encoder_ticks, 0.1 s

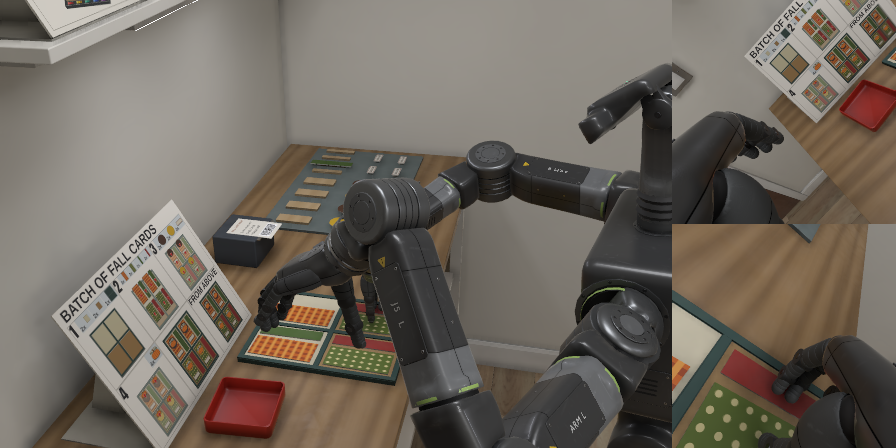R joints 97 9 -107 75 76 -101 143, 540 -80 829, -1 6 -100, 22 -97 -6, 35, tips 15 22 125, 23 71 125, 6 72 125, -10 40 66, -22 39 59. L joints 120 84 -63 110 94 -104 26, 361 423 1167, 0 0 -100, -100 0 0, 96, tips 15 12 123, 21 -106 124, 4 -106 125, -13 -107 122, -28 -104 102. Torso joints 234. Base. Camera -62 1081 1725, 45 -76 -47, -87 -50 -3
3146,2145,834,2899,2909,896,3680,35,15,22,125,23,71,125,6,72,125,-10,40,66,-22,39,59,3413,3001,1327,3297,3113,866,2345,96,15,12,123,21,-106,124,4,-106,125,-13,-107,122,-28,-104,102,234,0,0,2048

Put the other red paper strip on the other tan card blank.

3177,2160,832,2918,2932,889,3674,36,15,22,125,23,73,125,6,72,125,-10,40,66,-21,39,59,3414,3001,1327,3297,3113,866,2346,96,15,12,123,21,-106,124,4,-106,125,-13,-107,122,-28,-104,102,234,0,0,2048
